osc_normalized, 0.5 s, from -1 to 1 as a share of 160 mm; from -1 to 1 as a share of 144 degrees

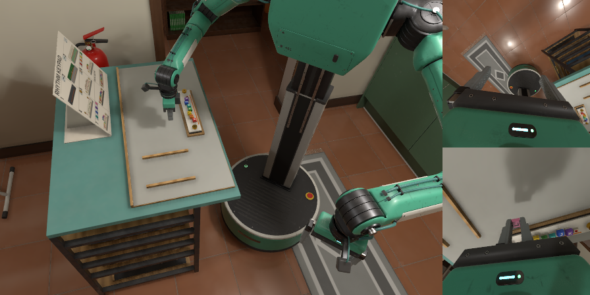R 277 -483 82, 0 1 -100, -82 -58 -1, 18. L 629 246 303, 0 0 -100, 0 -100 0, 110. Base. Camera 1039 115 1063, -57 -26 -78, -48 87 6

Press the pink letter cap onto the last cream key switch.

[-0.510, -0.084, 0.007, -0.001, 0.001, -0.259, 0.73, 0.000, 0.000, 0.000, 0.000, 0.000, 0.000, -1.00, 0.000, 0.000, 0.000]
